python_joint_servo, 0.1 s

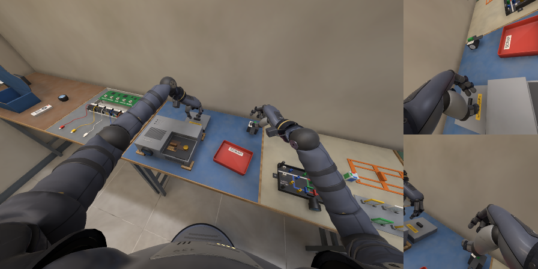R joints 14 37 -14 121 30 -47 35, 574 -185 222, 49 41 -77, 84 2 55, 16, tips 15 25 125, 15 68 126, 6 44 75, -10 40 66, -22 39 59. L joints 63 16 -50 53 77 -71 -51, 676 88 123, 4 2 -100, -31 95 0, 24, tips 15 -27 125, 24 -66 125, 7 -66 126, -10 -41 66, -21 -39 60. Torso joints 775. Base. Head 4 50. Camera 127 5 631, 64 5 -77, 7 -100 0
right.servo_j([0.248, 0.654, -0.243, 2.115, 0.528, -0.815, 0.609])
right.gripper.move(0.016)
right.move_thumb(0.015, 0.025, 0.125)
right.move_index(0.015, 0.068, 0.126)
right.move_middle(0.006, 0.044, 0.075)
right.move_ring(-0.010, 0.040, 0.066)
right.move_little(-0.022, 0.039, 0.059)
left.servo_j([1.108, 0.283, -0.864, 0.916, 1.337, -1.243, -0.896])
left.gripper.move(0.024)
left.move_thumb(0.015, -0.027, 0.125)
left.move_index(0.024, -0.066, 0.125)
left.move_middle(0.007, -0.066, 0.126)
left.move_ring(-0.010, -0.041, 0.066)
left.move_little(-0.021, -0.039, 0.060)
torso.move(0.775)
base.move(0.000, 0.000, 0.000)
head.move(0.073, 0.877)

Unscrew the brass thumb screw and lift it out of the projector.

right.move_index(0.016, 0.068, 0.126)
right.move_little(-0.021, 0.039, 0.059)
left.servo_j([1.116, 0.274, -0.854, 0.873, 1.437, -1.391, -1.173])
left.move_little(-0.021, -0.039, 0.059)
